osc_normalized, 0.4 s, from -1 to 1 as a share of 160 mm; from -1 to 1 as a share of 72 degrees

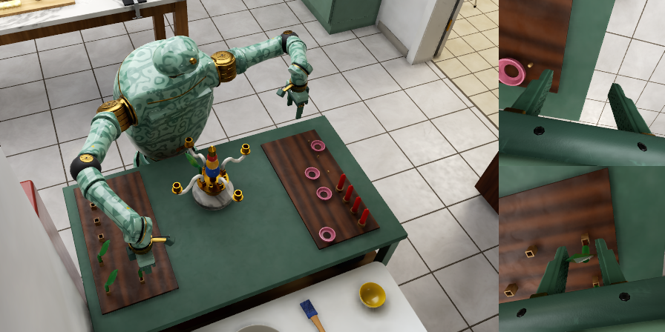R 635 -429 115, 0 0 -100, 96 -28 0, 34. L 394 398 123, 0 0 -100, -96 27 0, 70. Base. Camera 1358 -664 1509, -47 41 -78, 62 79 4

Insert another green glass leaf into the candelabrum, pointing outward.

[0.003, -0.002, 0.075, 0.000, 0.000, 0.000, 0.55, 0.000, 0.000, 0.000, 0.000, 0.000, 0.000, -0.28, 0.000, 0.000, 0.000]
